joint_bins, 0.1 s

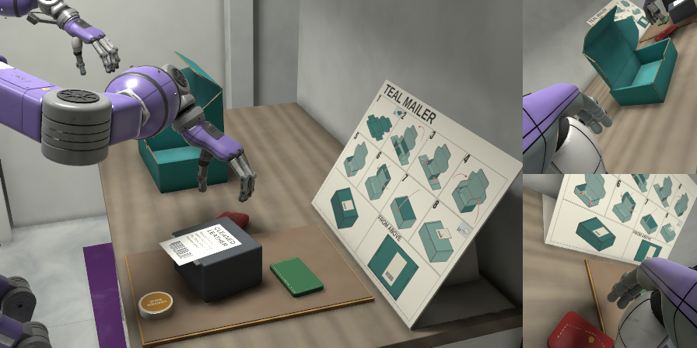R joints 106 72 -86 121 43 -94 98, 484 -365 88, -1 -7 -100, 65 -76 4, 77, tips 14 1 125, 21 93 126, 4 93 125, -13 93 122. L joints 62 98 -38 117 130 -44 -52, 427 299 163, 12 -17 -98, -56 80 -21, 79, tips 15 0 124, 21 -94 125, 4 -94 125, -12 -95 121. Torso joints 377. Base. Camera 30 -1315 633, 44 78 -44, 87 -49 0

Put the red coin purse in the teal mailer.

125 125 126 125 124 127 133 205 128 128 128 128 128 128 128 128 128 128 128 128 128 128 128 128 128 128 128 212 128 128 128 128 128 128 128 128 128 128 128 128 128 128 128 128
